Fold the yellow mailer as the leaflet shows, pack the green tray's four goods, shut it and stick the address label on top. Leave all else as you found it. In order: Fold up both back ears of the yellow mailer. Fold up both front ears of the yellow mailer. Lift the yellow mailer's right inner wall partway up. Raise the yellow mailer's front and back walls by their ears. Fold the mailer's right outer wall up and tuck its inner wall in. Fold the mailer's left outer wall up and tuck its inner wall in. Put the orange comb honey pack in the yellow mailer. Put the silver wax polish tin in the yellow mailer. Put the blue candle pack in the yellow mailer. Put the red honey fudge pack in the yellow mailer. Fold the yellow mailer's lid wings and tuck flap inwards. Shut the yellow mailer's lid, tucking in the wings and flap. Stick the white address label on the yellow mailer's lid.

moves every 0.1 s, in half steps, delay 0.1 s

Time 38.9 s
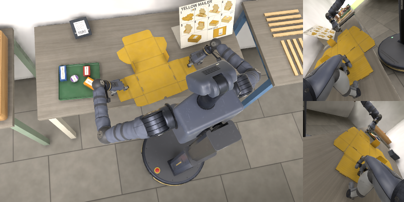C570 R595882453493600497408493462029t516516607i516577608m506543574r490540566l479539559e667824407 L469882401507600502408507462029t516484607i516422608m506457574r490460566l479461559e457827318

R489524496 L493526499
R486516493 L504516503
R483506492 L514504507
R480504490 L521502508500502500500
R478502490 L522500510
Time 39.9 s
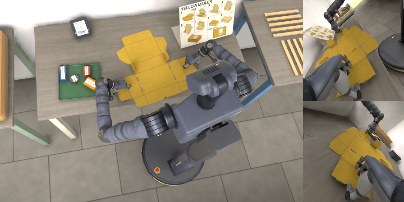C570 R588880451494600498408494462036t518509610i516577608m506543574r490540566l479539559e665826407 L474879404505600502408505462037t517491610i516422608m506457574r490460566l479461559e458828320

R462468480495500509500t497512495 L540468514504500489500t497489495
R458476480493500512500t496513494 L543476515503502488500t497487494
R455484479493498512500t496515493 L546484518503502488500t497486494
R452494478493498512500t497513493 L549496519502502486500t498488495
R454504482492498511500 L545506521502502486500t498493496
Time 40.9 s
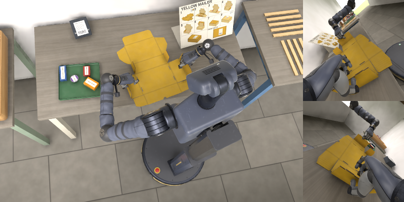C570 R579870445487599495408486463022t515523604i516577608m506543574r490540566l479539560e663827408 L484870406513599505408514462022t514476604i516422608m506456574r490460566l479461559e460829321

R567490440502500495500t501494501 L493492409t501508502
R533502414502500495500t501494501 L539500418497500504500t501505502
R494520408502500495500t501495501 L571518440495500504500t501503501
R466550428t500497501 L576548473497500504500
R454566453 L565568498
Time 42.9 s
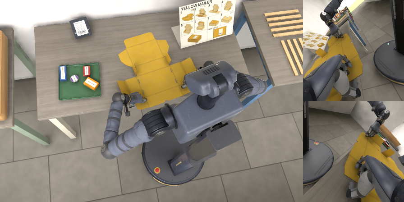C570 R585886416499600500407499463029t516516607i516576606m506543574r490540566l479539560e675826392 L500886382507600502407507464029t516484607i516423607m506456574r490460566l479461559e463828299

Ri499503502 L520496510
L517480508
R502506499 L516462506t500499500
Ri499505503 L519454507t500497499
Ri499506503 L524454509501500497500
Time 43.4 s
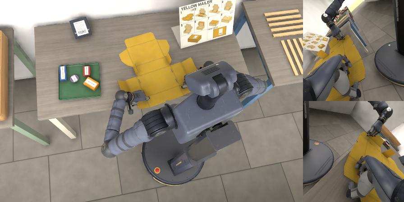C570 R585886416499600500407499463028t516516607i517575606m506543574r490540566l479539560e675826392 L504881384506600502407507464032t517486608i516422608m506456574r490460566l479461559e463829301

Ri499507504 L527456511502500495500
L530460512503500492500t499498500i500501500
Ri498508504 L533468513504500489500t499497500i500503499m500500499
Ri498508504 L534478515504500489500t499494500i501506499m500500497r500499498l500500498
Ri498509504 L536486516504500489500t500488498i502510497r500500497
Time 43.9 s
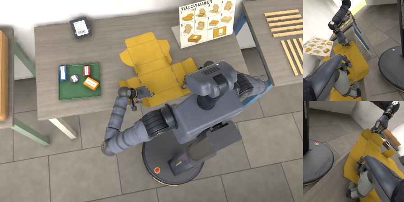C570 R585886416499600500407499463028t516516607i516575607m506543574r490540566l479539560e675826392 L511870387512599505408513464029t517485607i516424607m506456573r490460565l479461559e463829303

L539494517502500490500t500490499i501507498m500500497l501500497
Ri498509504 L539504517502500490500t500494500i500503500m500500497r500500497
Ri498510504 L534504517504500489500t501497499i500502501m500500497r500500497l500500498
L531510514505500487500t500497498i500503500m500500497r499499498l500499498
R500508500501502497500 L528516513507500486500t501494498i501505499r499499498
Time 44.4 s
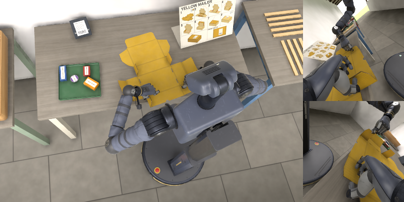C570 R585886416499600500407499463029t516516607i516577607m506543574r490540566l479539560e675825392 L521869391521598508409522465015t517475606i517433606m506456568r491460561l479461555e467834307

Ri498510503 L526524512507500486500t501494499i501505499l500499499
R497510499 L523530511506500484500t501498501i500501501
R490508498498500501500 L519534509506500484500t500499501i500501501m500500501r500500501l500500501
R484508494497500504500 L515538508507500486500t500499501i500501501m500500502r500500502
R481506491498500505500 L512540507506500489500t500498500i500503500
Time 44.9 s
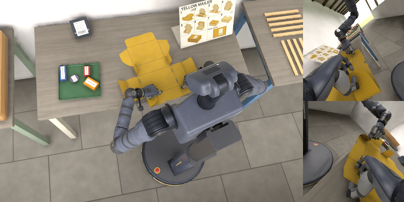C570 R584886416497600499407497464031t516516607i516580608m506543574r490540566l479539560e675826392 L528877394534593513413537466007t517469605i518437606m506456567r490459560l478459555e473839306

R481502491498500505500 L511538506505500491500t500497499i500504499
R483486492497500504500i499505502 L507524501502500495500t501496499i501505499m500500499r500500499
R484466494t500501500i500500502 Lt500501502i499498502m500500502r500500502l500500503
R480454494t500505499i501491499m500500499r500500499l500500499
R473454490499500503500t500509498i502488498m500500497r500500497l500500497 Lm500500503l500500502
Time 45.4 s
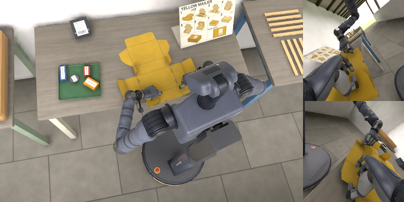C570 R580881414494600498407493464036t516513609i515584611m506543574r490540566l479539560e674827392 L530882395539591515415542467004t517467605i518440607m506457569r490459562l478460557e477841306

R467458487499500507500t500512497i502488497l501500497 Li500499500m500500502r500500502l500500501
R462462485495500509500m500500497r500500497l501501497 Lt500501502m500500502r500500502
R459470484493498510500t500504498i500503499m500500503r500500502l500500502 Lt501501501m500500502r500500502l501501501
R459478484494498511500t499501500i500499500m500500503r500500503l500500503 Lm500500502
R457490485494500511500t499503500i500496499m500500502r500500502l500500502 L503512501m500500502
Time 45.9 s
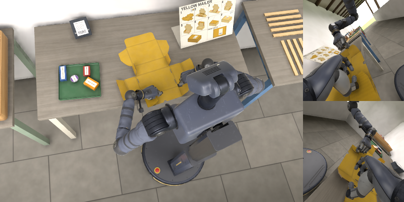C570 R573870411489599496408488464027t516516607i517574608m506543573r490540564l479539558e672827394 L530881395538591516415541467006t517469607i518438608m506457573r490459565l478460559e477841306

R457500485493500510500t500505500i501493499m500500498r500501498l500501499
R457512485493500510500t500506499i501494498m500500497r500500497l500500498
R461520487494500511500t501504500i501494499m500500497r500500497l500500497
R464528490493500514500t502502501i501494499m500500497r500500497l500500498
R469532490492498515500t502500501i501494499m500500497l501501498
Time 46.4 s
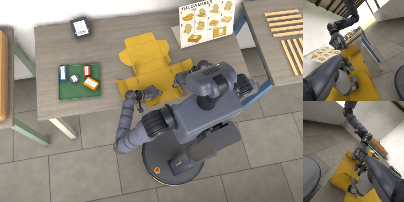C570 R563868407480598493409479465013t516526604i518564606m506543571r490540562l478539556e666832394 L530881395538591516415541467006t517468607i518438608m506457574r490459566l479461559e477841306

R472526491492500517500t501505499i501495499r500501498 L504512500t501501500
R476528491494500516500t500502500i500498501m500501499
R479534492494500516500t500502501i500498501r500501500
R482538495493500514500t500501501i500498501m500500501r500500501l500500501
R486540498494500511500t500502500i500497499
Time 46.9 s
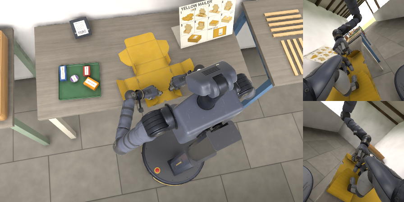C570 R555877404466593487413463466008t517529605i518560607m506544568r490541560l479540555e662837388 L530881395538591516415541467006t518468606i518438608m506457574r490459566l479461559e477841306

R490540498498500510500t501502500i501495498m500500499r500500499l500500499 L502506499499500498500t501501501
R496526500i501495497m500501498 L494480496497500504500e496496495
R496514502i500499498m500500498r499501498l500501498 L483448492495500509500
R497510499498500501500t500499502i499506502m500500507r500499506l500499505 L473428489494500511500
R499506498t499498503 L468430488493500514500
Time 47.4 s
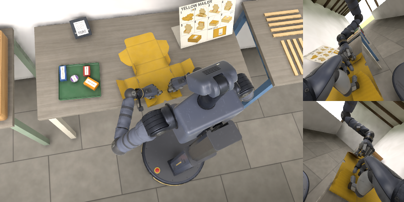C570 R553882404461591486415459467003t518533604i519558606m506544567r490542560l478541554e660839385 L527874394533593513413536466007t518469607i518438608m506457574r490459566l479461559e475839306

R499504498t499498503 L477458493t499499500
Rt500498503
hold
R500500500500500500500 L500500500
hold
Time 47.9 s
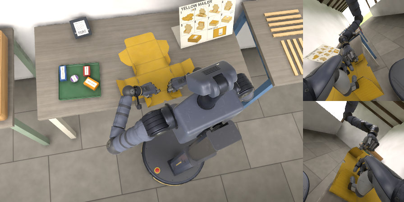C570 R553882404461591485415458467007t518531607i518562608m506544574r490540566l479539559e660839385 L523867392529595511411531465006t518468607i518438608m506457574r490459566l479461559e469835306

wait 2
Rt499500500
hold
R506482504501500497500t500500499 L487482495498500505500
R513456509503500492500t500500499 L471458489495500513500t500502500i500498500
R523438511505500487500 L483466506494498520500t499510500i498490500
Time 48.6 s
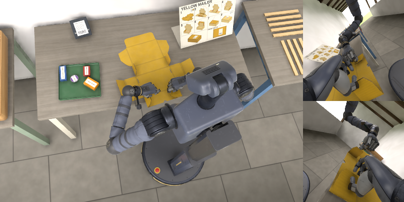C570 R554880404462591485415459467007t517531607i518562608m506544574r490540566l479539559e661839386 L522865392527596510411529465006t517468607i518438608m506457574r490459566l479461559e468834306

R529430511506500484500 L513494532493494528500t497515501i498485500
R535432514506500484500 L532512549495492531500
R542436518504500485500t500499500i500502500 L534514555495492531500t499507500
R550460536502498495500t499491500i498510499 L534516553493492532500
R558490563497498508500e537464505 L532516549494492534500
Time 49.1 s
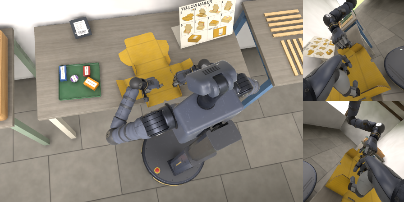C570 R563862408475596490410473466007t517531607i518563608m506544574r490540566l479539559e668830395 L524863400502600505409504460028t515483608i516423608m506457574r490459566l479461559e468836321

R564510580492500517500t499492501i499506500e532474494 L532524549496494529500
R567514586491500519500t500497500e522482494 L528536551497494521500
R564514585493500519500 L522556552498496514500
R563514583492500517500 L515572550
R562516581492500517500 L508568536
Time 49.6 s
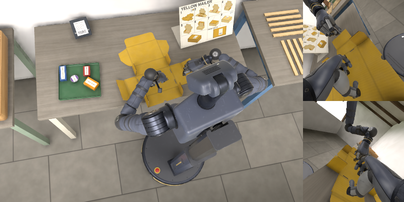C570 R580863428463592486415460467021t517522607i517572608m506544574r490540566l479539559e675824395 L531872414478598500413481455029t515484607i516422608m506457574r490459566l479461559e479840341

R562516581494500516500 L505552520
R562536566493500519500 L502542508
R558562548491500519500 L501536502
R538554524495500513500 L499524498
R513526509498500505500 L496522495i499496503
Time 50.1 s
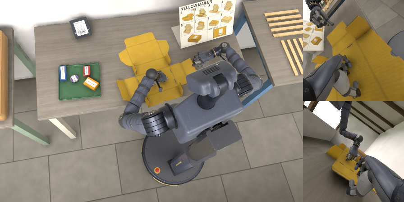C570 R596871447447582479424443470021t517522607i517572608m506544574r490540566l479539559e669827399 L532885420479598501413482454028t515484607i517425605m506457574r490459566l479461559e483841342

hold
Li498493505
Rt500502500i500498500
R489508490499502498500t501505500i501495500 Li498492506
R471518476499506498500 Li498491506
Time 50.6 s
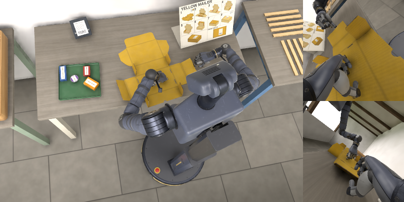C570 R598874448445580479425441471021t517522607i517571608m506544574r490540566l479539559e667829399 L533885420480598502413483454027t515484607i517426604m506457574r490459566l479461559e483842342

R464522475i500496500 Li498490507
R466522483t500502500i500498500 L495520494i498489507
R475516494t499499500 Li498489506
R489508501t500501499i501497499m500500499r500500499 Li498488506
Rt500500499i500499500m500499500r499500500
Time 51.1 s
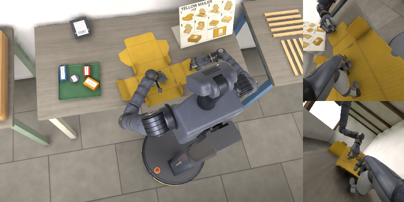C570 R590878443445581480424441473013t518527607i517566608m506544574r490540566l479539559e665832396 L532885420481598503413484454028t515484607i516425606m506457574r490459566l479461559e483842341

Rt500502499i500497499m500500499 Li498487506
Rt500504500i500496500m500500501
Li498486505
Rt500504501i500496501 Li498485505
Rt500503500i500496500
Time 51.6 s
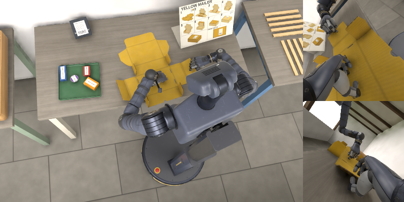C570 R590879443445581480424441473007t517531606i518561607m507544574r490540566l478539559e665832396 L532885420481598503413484454028t515484607i516425607m506457574r490459566l479461559e483842341

Rt500503500i500495500
Rt500503500i501495500 Li497484505
Rt500503500i500495500
Rt500503500i500495500
Rt500503500i500496500
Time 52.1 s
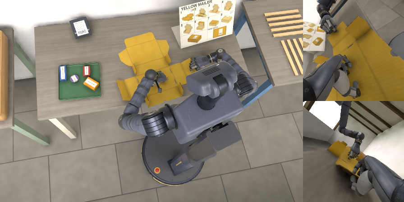C570 R590879443445581480424441473000t517535607i519554608m507544574r490540566l478539559e665832395 L532885420481598503413484454028t515484607i516424607m506457574r490459566l479461559e483842341

Rt501501498i501497498 Li497483505
Rt501508495i502492494m500500497r500500498l501500498
Rt502514491i503487490r500500497
Rt502516490i503485489m500500497l501500497
Rt502516491i503484490m500500497r500500497 Li497483505
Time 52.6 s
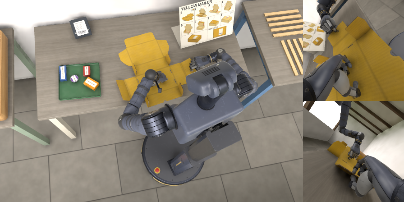C570 R590879443444581480424441473000t518536606i520553608m507544572r490540564l479539558e665832396 L532885420481598503413484454028t515484607i516424607m506457574r490459566l479461559e483842341

Rm500500497r500500497l501500498
Rm500500497l500500498 Li497482504
Rm500500497r500501497l500500498
hold
Rt502516490m500500497r500501497l500501498
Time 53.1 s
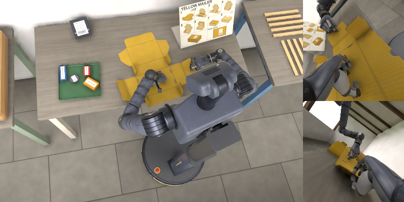C570 R589878443444581480424441473000t517536606i519553608m507544567r490540560l479540554e665832396 L532885420481598503413484454029t515484607i516423607m506457574r490459566l479461559e483842341

R494488501504500489500
R480464496510502473500m500500497r500501498l500501498
R472452493513502465500
R467452491513500465500i503485488m500501498r500501499l500501499e529460528
R464458490511500466500
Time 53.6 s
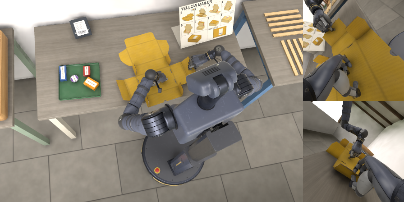C570 R586871441460591486415458469000t517537606i519551608m507544563r490542557l478541552e670828397 L532885420481598503413484454029t515484607i516422606m506457574r490459566l479461559e483842341

R464464490511500466500 Li498484505
R461468487512500468500t502515491i503486488r500501499
R456468485509500472500
R449468484507500477500
R443470482505500482500
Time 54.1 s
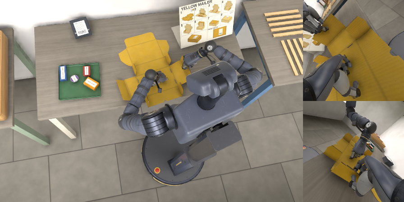C570 R576862438489599496406489467000t517537606i519550608m507546562r490543556l478542551e669822407 L532885420480598503413484454029t515484607i516422606m506457574r490459566l479461559e483842341

R441476481505500487500 Li498484505
R436482481503500488500
R433488480503500488500
R433496480502500490500t502515493i503487490 Li498485505
R452502487500500496500t501507497i502494495
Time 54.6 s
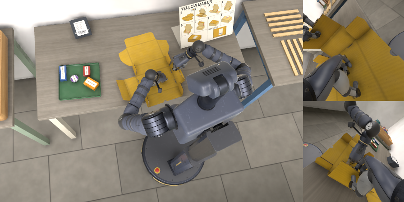C570 R563856433502600502406503467000t518536605i519551609m507546562r490543556l478542551e655825417 L532885420480598503413484454029t515484607i516422606m506457574r490459566l479461559e483842341

Rt500500501i500500499m500499500
R496506502t500498500i499501499m500500499
Rt499497500i497501499m500501500
Rt499495500i499502499
Rt499490501i498513499m500499504r500498502l500500501 Li498485505
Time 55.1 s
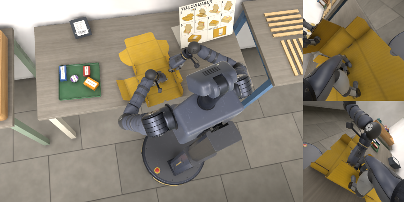C570 R557856431505600502406505467002t518533605i520553609m507546562r490543556l478542551e649827419 L532885420481598503413484454029t515484607i516423606m506457574r490459566l479461559e483842341

Rt499488501i498514499m500498507r500497504l500500503
Rt499490501m500499506r500498506l500499504
Rt499492501m500500506l501497504 Li498486505
Rm500499505l501498504
Rt500498500r500500502
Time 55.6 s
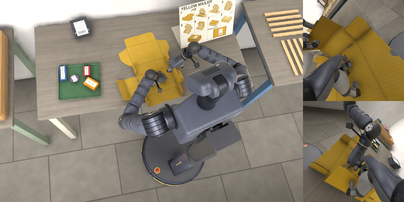C570 R557856431504600502406505467023t516518606i518567608m507545571r490540562l478539556e649827418 L532885420481598503413484454029t515484607i516423606m506457574r490459566l479461559e483842341

Rt502501500m499499502r500500502
Rt502502500i500499500r500500502l500500502
Rt502503500m500500501r500500502
Rt500503500r500500502
Rt500503500
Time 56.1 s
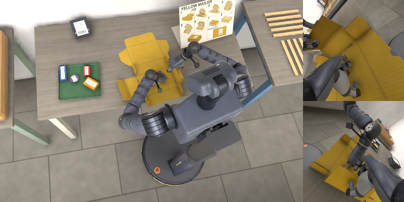C570 R557856431504600502406505467021t518519607i518567608m506543574r490540565l478539559e649827418 L532885420481598503413484454029t515484607i516423606m506457574r490459566l479461559e483842341

Rt499503500
Rt499502499
Rt499502499
hold
Li498486506
hold
R500482504 Li498487506
R499454503
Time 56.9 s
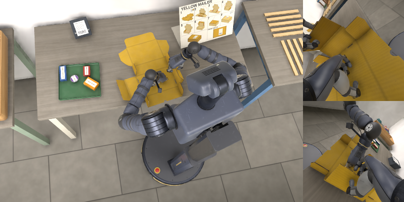C570 R557856431505600502406505467018t517522607i518567608m506544575r490540566l478539559e649827418 L532885420481598503413484454029t515484607i516423607m506457574r490459566l479461559e483842341

R512470479499500503500 Li498486505
R530514446497500508500t499501500
R542540425494500511500t500501500
R544546420494500511500t501503501
R544546420494500511500
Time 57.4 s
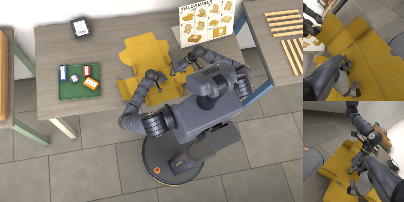C570 R562854420499600500406499467016t516524606i518567608m506544574r490540566l478539559e658826413 L532885420481598503412484454029t515484607i516423607m506457574r490459566l479461559e483842341

R542544421494500511500 Li498485505
R530532446497500508500t500501500e549490448
R511514482
R500504500
hold
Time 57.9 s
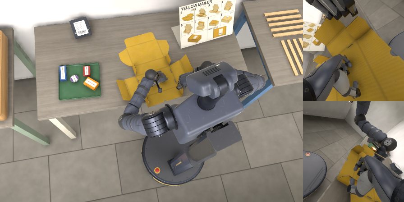C570 R570863404491600498406491467014t517527607i518567608m506544574r490540566l478539559e673824399 L532885420480598503413484454029t515484607i516423607m506457574r490459566l479461559e483842341

hold
hold
R500502504
R501504506
R501504506 Li498485505
hold
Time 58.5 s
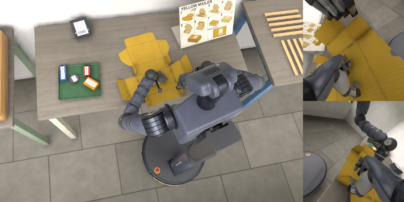C570 R570863404491600497406491467014t517527607i518567608m506544574r490540566l478539559e673824399 L532885420481598503413484454029t515484607i516423607m506457574r490459566l479461559e483842341

hold
R500524504
R500546504
R499548503
R500538504500498500500
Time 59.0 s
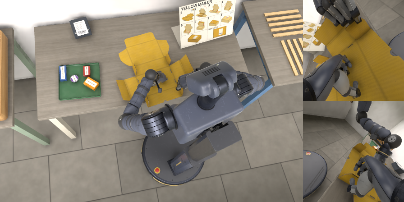C570 R570869404491600497406491467014t517527607i518567608m506544574r490540566l478539559e672825398 L532885420481598503413484454029t515484607i516423607m506457574r490459566l479461559e483842341

R500524504
Li498485505
Rt500505500i500495500 Li498485505
hold
Ri500495500
